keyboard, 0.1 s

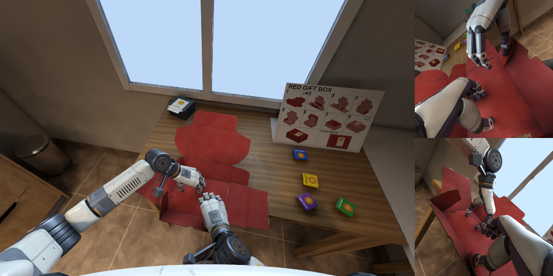R -4 652 199, -10 94 33, -28 -35 90, 48, tips 15 17 124, 21 80 125, 4 80 125, -12 80 122, -27 83 109. L -72 689 297, -5 100 1, -100 -5 4, 50, tips 15 -14 124, 21 -78 125, 4 -80 125, -12 -80 122, -27 -82 109. Base. Head 0 50. Camera 709, 0 76 65, 100 0 0

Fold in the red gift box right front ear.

R> d9 r13 w5 q1 z2 L> z6
